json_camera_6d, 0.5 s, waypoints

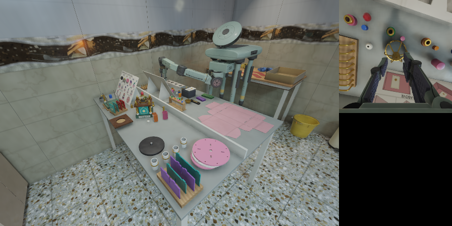R -74 -415 1786, 5 86 51, 79 28 -55, 37. Base. Camera 663, -4 -86 -51
{"arm": {"position": [-0.074, -0.415, 1.786], "rotation": [0.612, -0.428, 0.665, 0.789, 0.277, -0.548], "gripper": 0.037}, "base": [0.000, 0.000, 0.000]}

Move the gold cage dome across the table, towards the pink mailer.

{"arm": {"position": [-0.072, -0.388, 1.798], "rotation": [0.612, -0.426, 0.667, 0.790, 0.282, -0.544], "gripper": 0.037}, "base": [0.000, 0.000, 0.000]}
